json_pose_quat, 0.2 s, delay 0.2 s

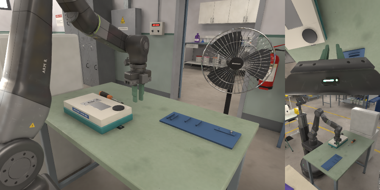R 549 51 98, 0 0 -100, 99 -12 0, 22. Base. Camera 20 -451 371, 70 63 -33, 67 -74 1
{"arm": {"position": [0.549, 0.051, 0.098], "rotation": [0.002, -0.748, -0.663, -0.001], "gripper": 0.022}, "base": [0.000, 0.000, 0.000]}

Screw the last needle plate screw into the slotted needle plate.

{"arm": {"position": [0.585, -0.043, 0.092], "rotation": [0.001, -0.637, -0.771, 0.002]}}
